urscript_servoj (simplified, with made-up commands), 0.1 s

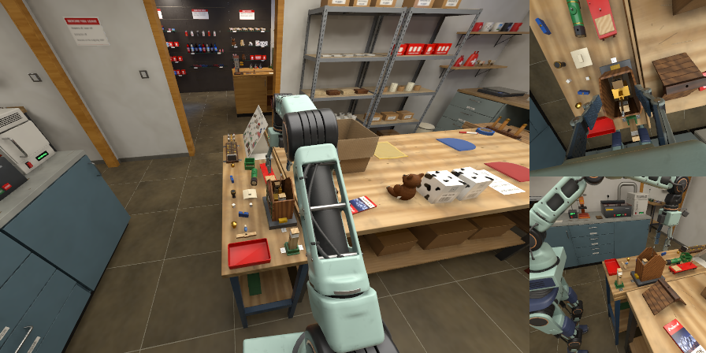R joints -4 47 -8 56 6 77 -8, 667 -1 259, 0 0 -100, 8 -100 0, 75. Torso joints 450. Base. Camera 6 127 738, 78 -8 -62, -10 -100 0
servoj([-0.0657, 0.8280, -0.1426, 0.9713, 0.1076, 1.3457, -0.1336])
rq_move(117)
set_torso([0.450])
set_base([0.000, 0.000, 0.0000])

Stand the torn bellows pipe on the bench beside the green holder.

servoj([-0.0659, 0.8334, -0.1412, 0.9928, 0.1079, 1.3188, -0.1348])
rq_move(185)
